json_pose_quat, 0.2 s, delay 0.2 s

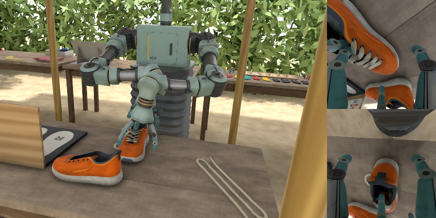R 369 -23 75, 2 -20 -98, 46 87 -17, 142, tips 0 -82 147, 71 41 147, -69 40 147. L 538 12 72, 1 -20 -98, 12 97 -20, 142, tips 0 82 146, 68 -41 148, -71 -41 146. Base. Camera 1478 313 535, -93 -19 -32, -22 97 5
{"right": {"position": [0.369, -0.023, 0.075], "rotation": [0.032, 0.236, 0.967, -0.095], "gripper": 0.142, "thumb": [0.000, -0.082, 0.147], "index": [0.071, 0.041, 0.147], "middle": [-0.069, 0.040, 0.147]}, "left": {"position": [0.538, 0.012, 0.072], "rotation": [0.013, 0.058, 0.993, -0.101], "gripper": 0.142, "thumb": [0.000, 0.082, 0.146], "index": [0.068, -0.041, 0.148], "middle": [-0.071, -0.041, 0.146]}, "base": [0.000, 0.000, 0.000]}

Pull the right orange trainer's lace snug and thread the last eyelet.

{"right": {"position": [0.369, -0.018, 0.084], "rotation": [0.023, 0.237, 0.970, -0.050], "middle": [-0.079, 0.045, 0.143]}, "left": {"position": [0.535, 0.017, 0.083], "rotation": [0.006, 0.063, 0.997, -0.053], "index": [0.079, -0.042, 0.143], "middle": [-0.072, -0.041, 0.147]}}
